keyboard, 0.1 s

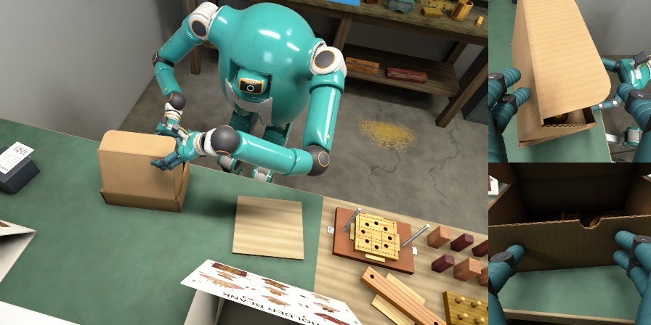R -230 908 687, -13 30 -95, -99 -1 13, 97, tips 0 -58 146, 12 55 146, -12 56 146. L -174 740 593, -72 61 34, 37 -8 93, 98, tips 0 60 146, 12 -59 147, -12 -51 148. Base. Camera 962, 6 80 60, 100 -7 0

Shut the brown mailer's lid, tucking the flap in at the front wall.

R> x1 L> d5 f4 s7 k6 e7 l1 x2 middle 0 -2 -1
